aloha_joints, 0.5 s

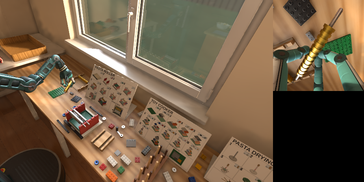R joints -17 38 71 -32 -97 -114, 583 110 92, -6 10 -99, -54 83 12, 13, tips 0 -32 152, 5 3 151, -5 3 148. Torso joints 597. Base. Camera 82 -878 918, 66 40 -64, 58 -81 10
[-0.295, 0.672, 1.235, -0.557, -1.694, -1.983, 0.08, 0.000, -0.032, 0.152, 0.005, 0.003, 0.151, -0.005, 0.003, 0.148, 0.597, 0.000, 0.000, 0.000]

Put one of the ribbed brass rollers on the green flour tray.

[-0.172, 0.620, 1.446, -0.560, -1.968, -1.552, 0.14, 0.000, -0.001, 0.137, -0.026, -0.016, 0.120, 0.021, -0.013, 0.124, 0.597, 0.000, 0.000, 0.000]
